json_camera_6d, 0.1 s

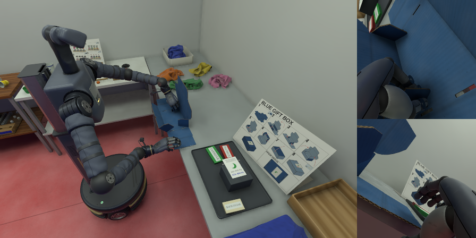R -23 162 1104, 79 26 55, 53 -73 -43, 68, tips 15 5 124, 21 89 125, 4 89 125, -12 89 122, -27 88 109. L -32 -73 1366, 29 58 76, -39 -66 64, 0, tips 18 -35 124, 20 -48 125, 5 -44 122, -12 -44 120, -24 -48 109. Base. Camera 867, -2 -75 -66
{"right": {"position": [-0.023, 0.162, 1.104], "rotation": [-0.294, -0.632, 0.717, 0.531, -0.732, -0.427], "gripper": 0.068, "thumb": [0.015, 0.005, 0.124], "index": [0.021, 0.089, 0.125], "middle": [0.004, 0.089, 0.125], "ring": [-0.012, 0.089, 0.122], "little": [-0.027, 0.088, 0.109]}, "left": {"position": [-0.032, -0.073, 1.366], "rotation": [-0.874, 0.485, -0.036, -0.392, -0.657, 0.644], "gripper": 0.000, "thumb": [0.018, -0.035, 0.124], "index": [0.020, -0.048, 0.125], "middle": [0.005, -0.044, 0.122], "ring": [-0.012, -0.044, 0.120], "little": [-0.024, -0.048, 0.109]}, "base": [0.000, 0.000, 0.000]}

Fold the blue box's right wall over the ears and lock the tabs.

{"right": {"position": [0.002, 0.148, 1.100], "rotation": [-0.286, -0.631, 0.721, 0.542, -0.727, -0.422], "gripper": 0.068, "thumb": [0.015, 0.005, 0.124], "index": [0.021, 0.089, 0.125], "middle": [0.004, 0.088, 0.125], "ring": [-0.012, 0.089, 0.122], "little": [-0.027, 0.090, 0.108]}, "left": {"position": [-0.032, -0.059, 1.383], "rotation": [-0.882, 0.469, -0.050, -0.391, -0.667, 0.634], "gripper": 0.000, "thumb": [0.019, -0.064, 0.112], "index": [0.019, -0.033, 0.118], "middle": [0.005, -0.042, 0.121], "ring": [-0.012, -0.044, 0.120], "little": [-0.028, -0.048, 0.109]}, "base": [0.000, 0.000, 0.000]}
